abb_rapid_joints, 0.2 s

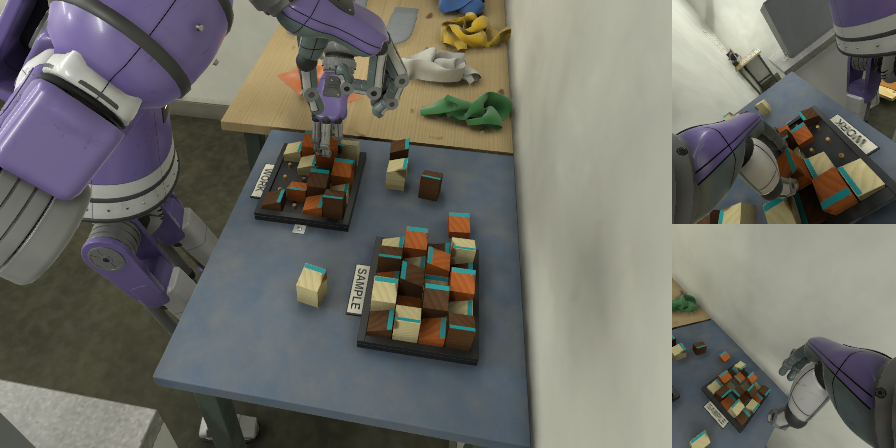R joints 152 86 -97 132 -87 93 -134, 335 -300 410, 1 0 -100, 100 0 1, 51, tips 15 14 124, 24 80 126, 6 80 125, -10 40 66. L joints 96 48 -109 117 -78 42 132, 318 60 88, 0 0 -100, 25 97 0, 33, tips 15 -22 124, 23 -70 125, 6 -70 125, -10 -43 56. Torso joints 514. Base. Camera 298 -804 730, 3 70 -71, 100 -5 -1
T_ROB_R: MoveAbsJ [151.7,85.9,-96.8,131.8,-86.6,92.6,-134.0], vmax, fine, tool0;
T_ROB_R: g_MoveTo 51.1;
T_ROB_R: Set_thumb [14.8,13.8,124.2];
T_ROB_R: Set_index [23.6,79.7,125.6];
T_ROB_R: Set_middle [5.9,80.0,125.1];
T_ROB_R: Set_ring [-10.0,39.9,66.2];
T_ROB_L: MoveAbsJ [96.0,48.2,-108.7,117.3,-78.0,41.9,132.2], vmax, fine, tool0;
T_ROB_L: g_MoveTo 32.9;
T_ROB_L: Set_thumb [14.9,-22.1,124.2];
T_ROB_L: Set_index [23.2,-69.9,125.4];
T_ROB_L: Set_middle [6.2,-70.2,125.1];
T_ROB_L: Set_ring [-10.0,-42.8,55.8];
Set_torso [514.0];
Set_base [0.0,0.0,0.0];

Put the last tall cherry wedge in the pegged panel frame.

T_ROB_R: g_MoveTo 51.0;
T_ROB_R: Set_index [23.5,80.1,125.6];
T_ROB_R: Set_ring [-10.1,39.9,65.5];
T_ROB_L: MoveAbsJ [95.6,47.8,-109.4,116.8,-78.2,41.1,131.7], vmax, fine, tool0;
T_ROB_L: g_MoveTo 17.7;
T_ROB_L: Set_thumb [16.6,-44.1,118.2];
T_ROB_L: Set_index [22.8,-57.9,122.4];
T_ROB_L: Set_middle [5.8,-59.8,121.7];
T_ROB_L: Set_ring [-10.0,-42.5,56.0];
Set_base [-0.2,-0.1,0.0];
